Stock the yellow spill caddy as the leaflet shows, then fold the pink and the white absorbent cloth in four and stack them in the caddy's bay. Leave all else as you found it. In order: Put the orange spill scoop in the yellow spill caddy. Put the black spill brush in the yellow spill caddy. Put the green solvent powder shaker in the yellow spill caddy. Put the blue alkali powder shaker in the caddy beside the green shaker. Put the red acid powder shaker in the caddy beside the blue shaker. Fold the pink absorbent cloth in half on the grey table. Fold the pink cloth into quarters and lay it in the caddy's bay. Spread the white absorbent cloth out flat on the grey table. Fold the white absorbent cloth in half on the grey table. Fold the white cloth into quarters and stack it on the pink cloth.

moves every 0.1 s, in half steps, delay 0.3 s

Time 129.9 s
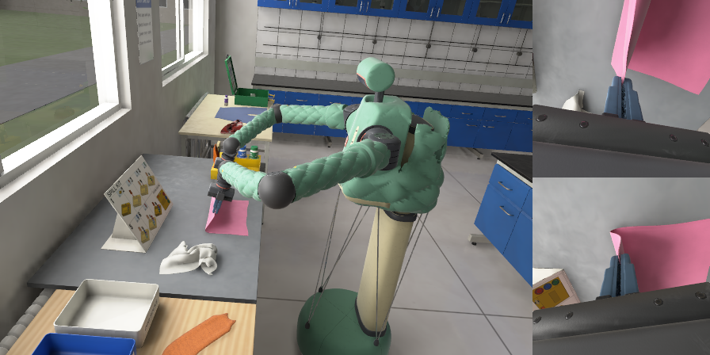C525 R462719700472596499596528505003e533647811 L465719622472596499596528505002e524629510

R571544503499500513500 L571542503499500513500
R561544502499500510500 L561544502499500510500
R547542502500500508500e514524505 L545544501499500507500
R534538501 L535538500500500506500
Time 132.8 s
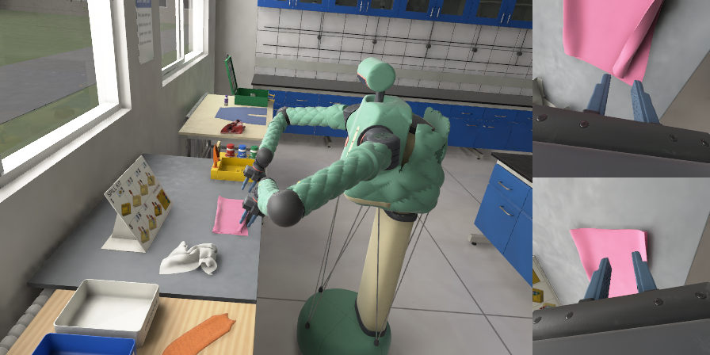C525 R488721695464593498588535531031e538648815 L494728625459591499591541510030e529641506

R455488437518434484500 L501474561525436493500
R455490434516432485500 L498480564527434495500
R456492435515432484500 L496486564525436496500e468542555
R456496435514432485500 L496490564524436495500
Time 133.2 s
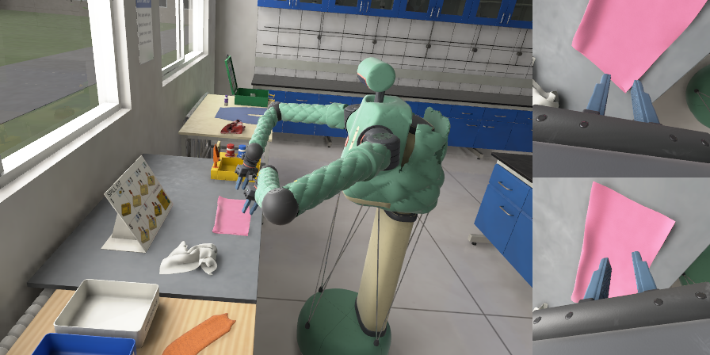C525 R479717681476597499567517573031e524640802 L494719636463593498578532553030e524645513

R455496437511432485500e447482419 L494490563524434495500
R458498442508436486500e454490423 L494492563524434495500
R466494455507446487500e465492438 L494494560521434495500
R479496470504460490500e477502454 L495494555521438495500
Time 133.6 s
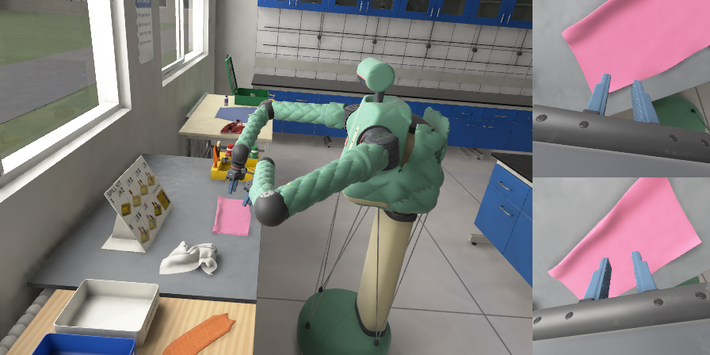C525 R471717670486599500532505595031e513635786 L493718647467594498551519584030e518654525

R492496485501478496500e488502475 L496494545517450496500
R500496494e494504486 L500494533511464497500
Re498508496 L501496517506480500500
hold
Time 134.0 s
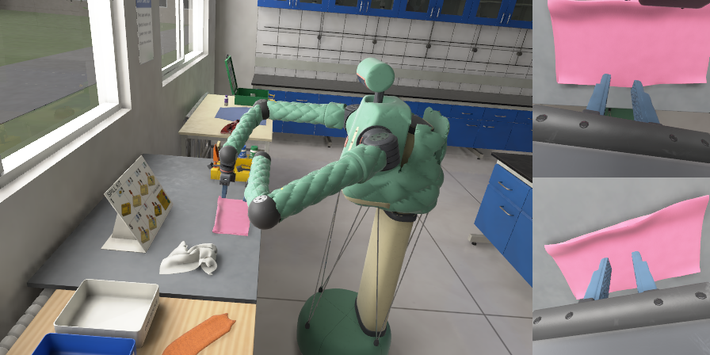C525 R464717661495600500497500600031e508633777 L491717659471596499508504600030e514663535

hold
hold
R500524500500500500540 L500524500500502500539
R497552500 L499552501
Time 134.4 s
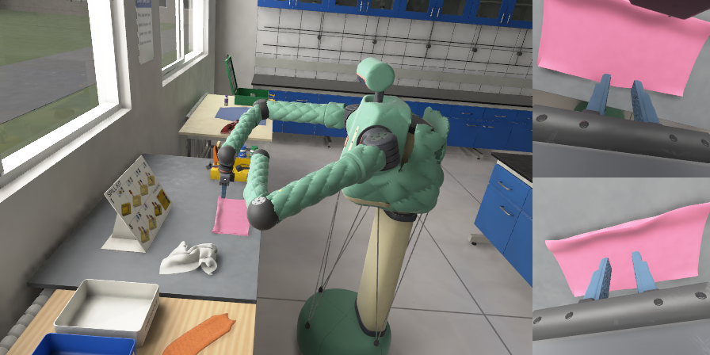C525 R464717661495600500496500600031e508633777 L491716662472596499496500600030e514665537

R496576502 L497576500e513536504
R494578503 L494580500500500500500e512534505
R497568503 L497570500e512532505
R499554501 L499554501e510528507
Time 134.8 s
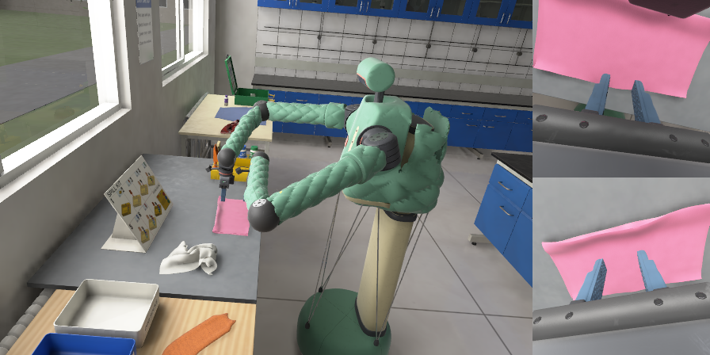C525 R463726661495600500496500600071e508638776 L490726662472596499497500600064e515669537

R501540499 L501540501e507520507
R503532500 L501532501500500500500
R500526500 L501528501
R501524501 L503526500
